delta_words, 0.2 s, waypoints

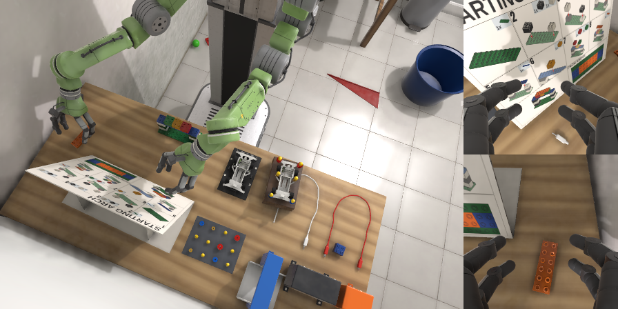R -508 1011 437, -19 83 -53, -94 0 34, 81, tips 18 -52 146, 18 45 146, -18 46 146, -18 -44 145. L -144 882 239, -62 72 -31, -45 0 89, 50, tips 18 33 147, 18 -33 147, -18 -34 147, -18 33 146. Base. Camera 1088, 5 94 34, 100 -5 0

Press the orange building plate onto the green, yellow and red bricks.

R left 2 down 5 away 3 tipaway 7 cw 3 tipright 3 close 18t500508499i500487487m500487487r500513487 L left 1 up 23 near 27 ccw 6 open 1t500500500i500500500m500500500r500500500 B500500500
